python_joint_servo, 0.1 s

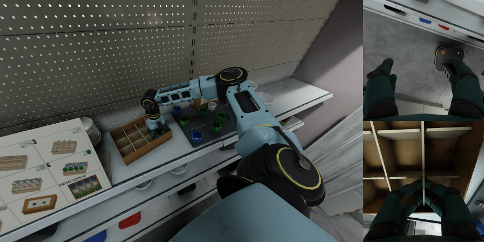R joints 102 47 -116 93 -82 72 -44, 509 -242 46, 0 0 -100, -6 -100 0, 0, tips 18 -6 130, 19 7 131, -19 8 131, -19 -6 131. L joints 128 104 -120 120 -93 101 -71, 342 441 124, 0 0 -100, 0 -100 0, 112, tips 19 66 131, 19 -66 131, -19 -66 131, -19 66 131. Torso joints 788. Base. Head -42 43. Camera 115 -54 543, 54 -49 -69, -67 -74 0
right.servo_j([1.776, 0.819, -2.029, 1.614, -1.434, 1.260, -0.766])
right.gripper.move(0.000)
right.move_thumb(0.018, -0.006, 0.130)
right.move_index(0.019, 0.007, 0.131)
right.move_middle(-0.019, 0.008, 0.131)
right.move_ring(-0.019, -0.006, 0.131)
left.servo_j([2.233, 1.807, -2.087, 2.097, -1.630, 1.757, -1.248])
left.gripper.move(0.112)
left.move_thumb(0.019, 0.066, 0.131)
left.move_index(0.019, -0.066, 0.131)
left.move_middle(-0.019, -0.066, 0.131)
left.move_ring(-0.019, 0.066, 0.131)
torso.move(0.788)
base.move(0.000, 0.000, 0.000)
head.move(-0.733, 0.756)

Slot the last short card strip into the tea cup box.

right.servo_j([1.765, 0.817, -2.032, 1.614, -1.443, 1.246, -0.762])
right.move_thumb(0.018, 0.003, 0.126)
right.move_index(0.019, -0.008, 0.123)
right.move_middle(-0.019, -0.008, 0.122)
right.move_ring(-0.019, 0.009, 0.123)
